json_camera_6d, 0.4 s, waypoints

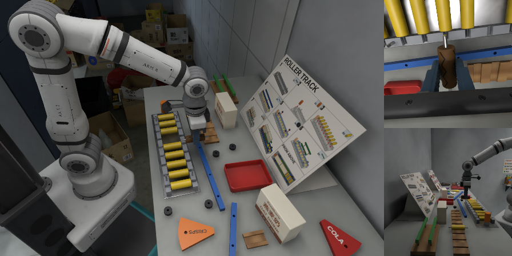R 10 33 810, 1 72 70, -19 -68 70, 23. Base. Camera 683, -1 -72 -69
{"arm": {"position": [0.010, 0.033, 0.810], "rotation": [-0.981, 0.142, -0.133, -0.195, -0.684, 0.703], "gripper": 0.023}, "base": [0.000, 0.000, 0.000]}

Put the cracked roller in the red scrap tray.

{"arm": {"position": [0.140, 0.099, 0.746], "rotation": [-0.986, 0.123, -0.110, -0.164, -0.681, 0.713], "gripper": 0.014}, "base": [0.000, 0.000, 0.000]}
